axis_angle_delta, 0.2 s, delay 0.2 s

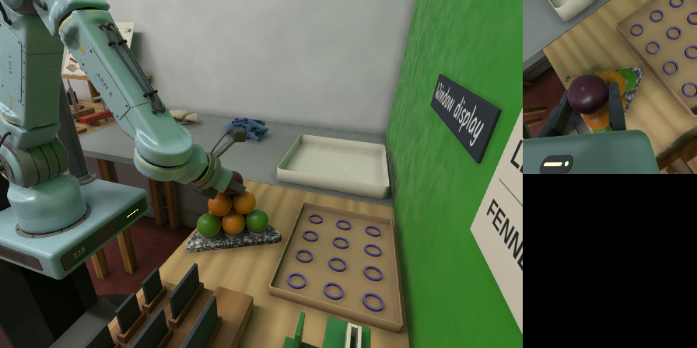R 557 75 128, 37 67 -64, 89 -45 5, 51. Base. Camera 773 -408 426, -29 85 -45, 94 33 2

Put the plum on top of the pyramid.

position: 0.0 0.0 0.0; rotation: 0.25 0.83 -0.49 0.1; gripper: 5.8
base: 0.0 0.0 0.0
